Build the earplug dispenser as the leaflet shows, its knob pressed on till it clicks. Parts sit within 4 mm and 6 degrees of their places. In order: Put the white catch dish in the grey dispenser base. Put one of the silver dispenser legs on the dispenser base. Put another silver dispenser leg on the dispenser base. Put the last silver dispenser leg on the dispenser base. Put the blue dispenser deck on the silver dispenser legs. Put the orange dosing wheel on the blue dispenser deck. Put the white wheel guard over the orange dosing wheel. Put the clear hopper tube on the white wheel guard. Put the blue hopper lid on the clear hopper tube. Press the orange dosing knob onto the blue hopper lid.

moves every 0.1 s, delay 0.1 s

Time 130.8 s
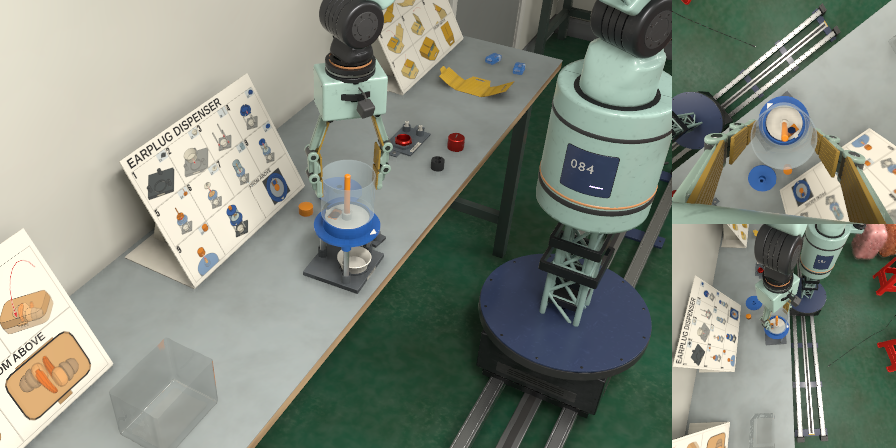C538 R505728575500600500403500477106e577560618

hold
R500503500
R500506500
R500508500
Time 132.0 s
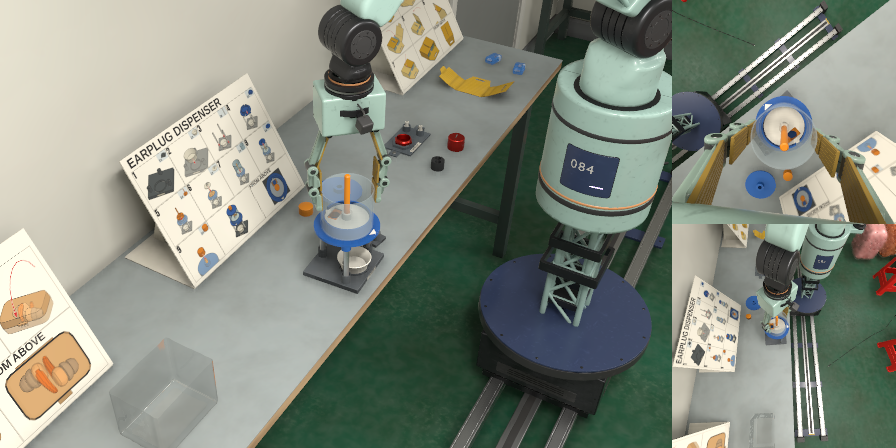C538 R505736575500600500403500477106e573564616

hold
R500501500500500500520
hold
hold
hold
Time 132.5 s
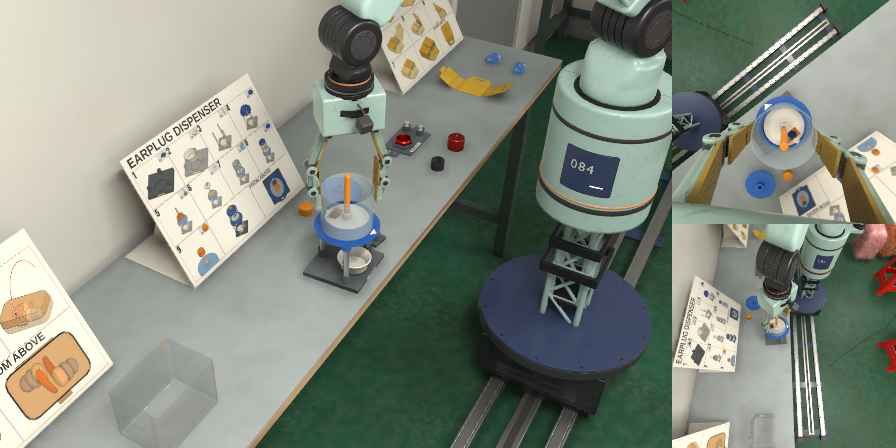C538 R505736575500600500403500477115e572564616

hold
hold
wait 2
R500492500
R500483500
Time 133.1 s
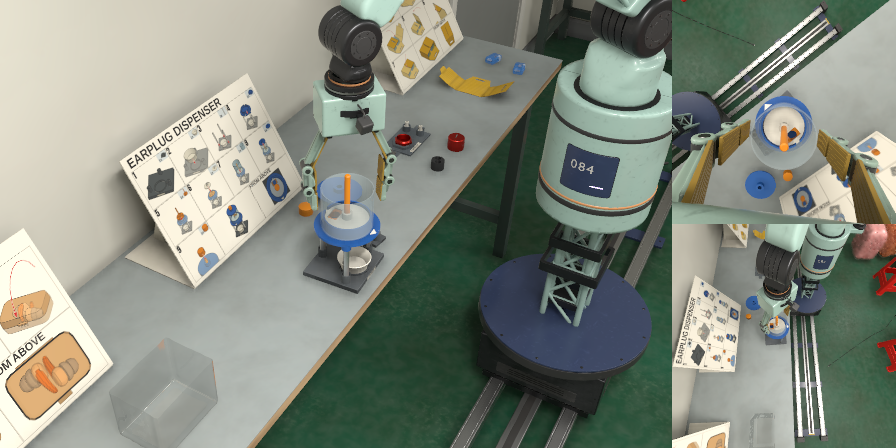C538 R505736575500600500403500477126e572564616

R501467500
R500458501
R499459508
R498471518500500499460
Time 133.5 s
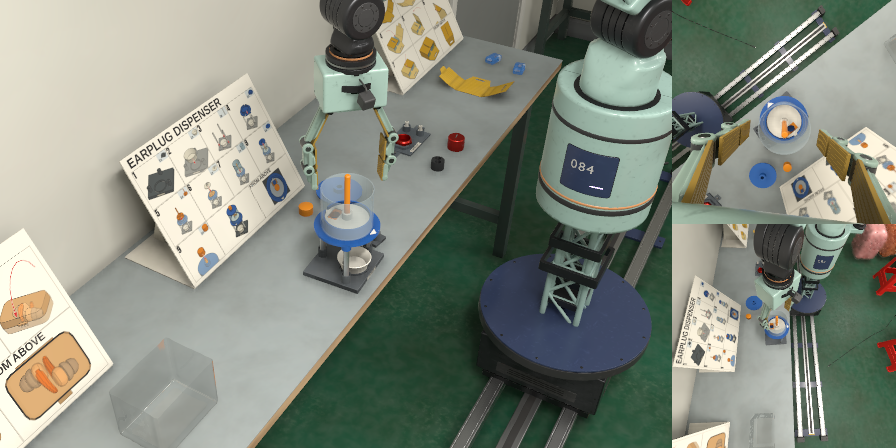C538 R505721575499600499403499477126e579558619

R498492533501500499460
R497509545501500499460
R497522549500500499460
R497527549500500500460
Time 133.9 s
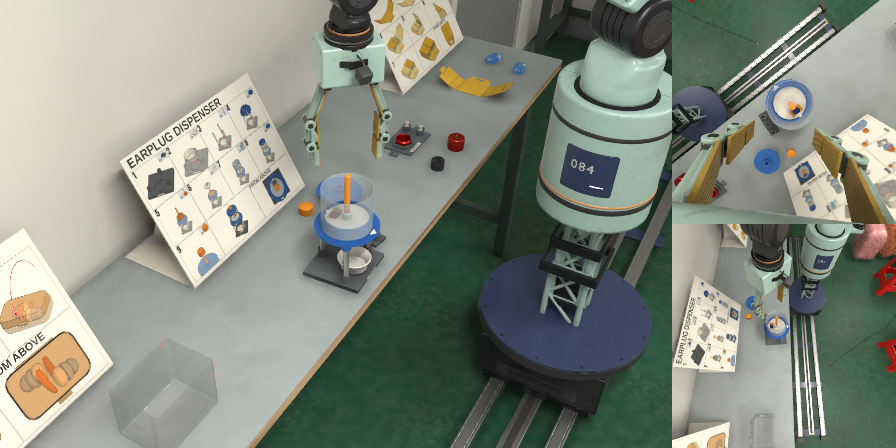C538 R504720590500600500403500477104e581553627

R498529547501500500460
R497531545502500500466
R497532543
R498533542
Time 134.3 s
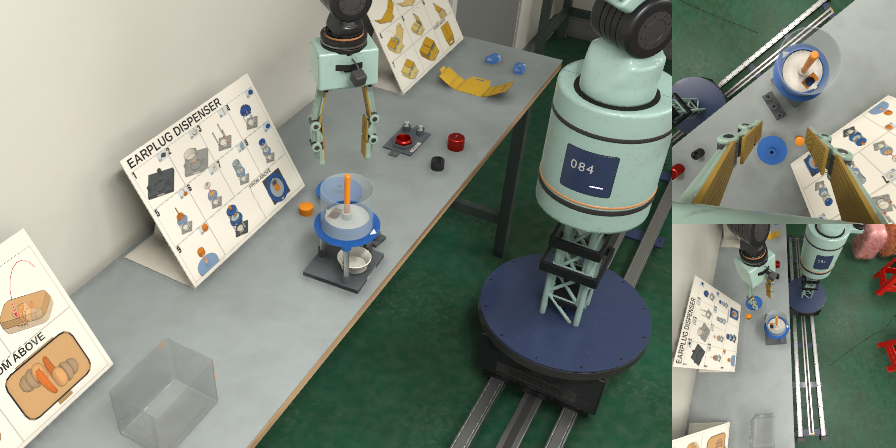C538 R503732610501600499403500477078e574556636

R498535541
R497537540501500501500
R498539539
R498540537
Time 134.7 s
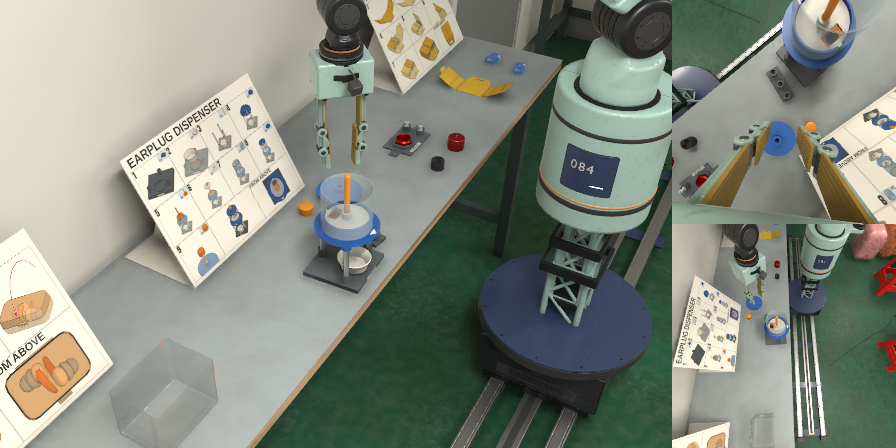C538 R502747627501600499403500477052e563562643

R498542532
R498540526
R499533516
R500522508
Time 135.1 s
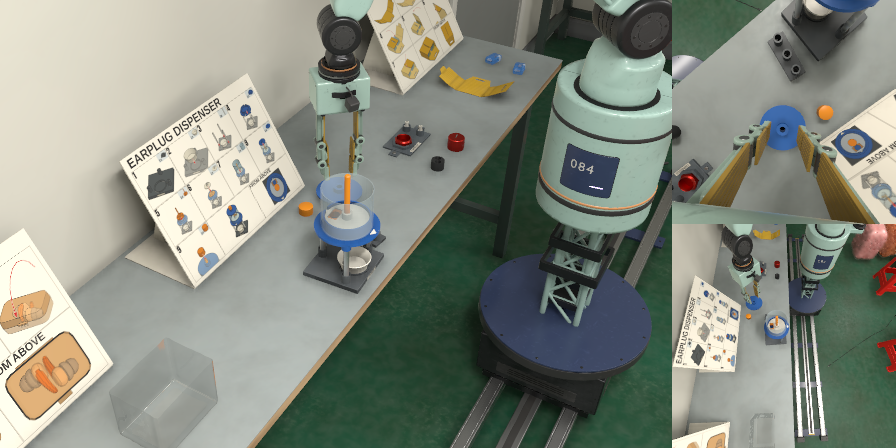C538 R502765640501600499403501477052e551572649

R500510502
hold
hold
R500500500
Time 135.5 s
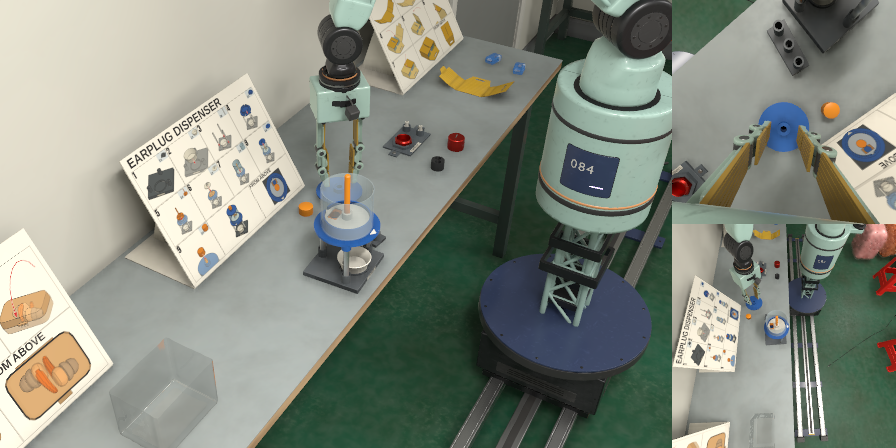C538 R502769641500600500403500477052e547576649

hold
R500504500
R500510500
R500514500
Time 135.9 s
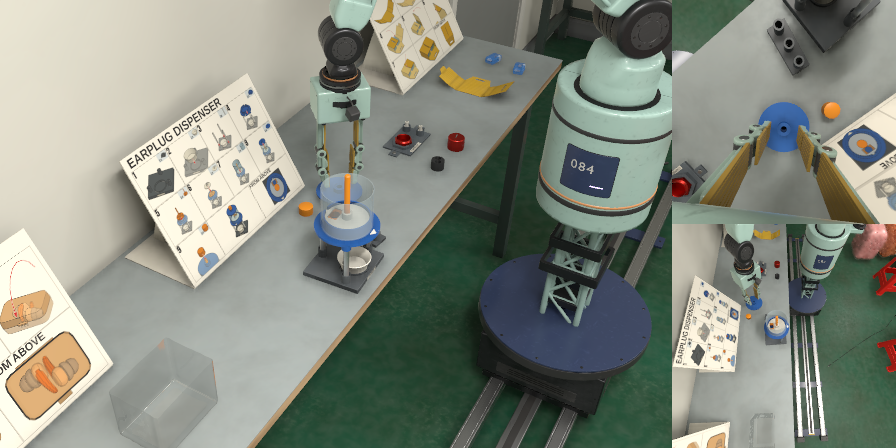C538 R502770641500600500403500477052e546576649

R500514500
R501509500
R500504500
hold
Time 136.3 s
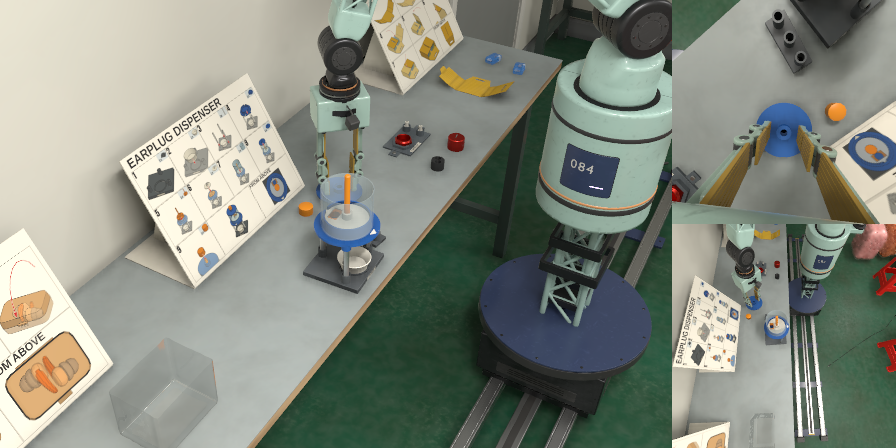C538 R502775641500600500403500477052e543580648

R500500500500500500464
hold
hold
hold
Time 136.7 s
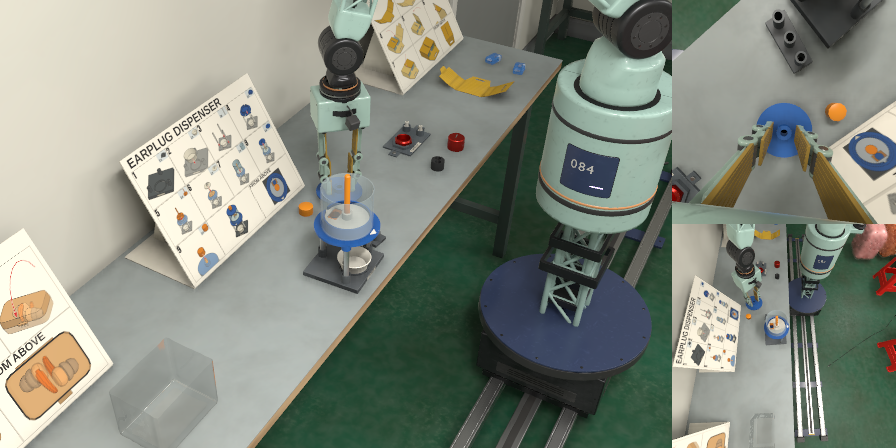C538 R502775641500600500403500477036e543580648

hold
hold
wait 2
R500493500
R500483499
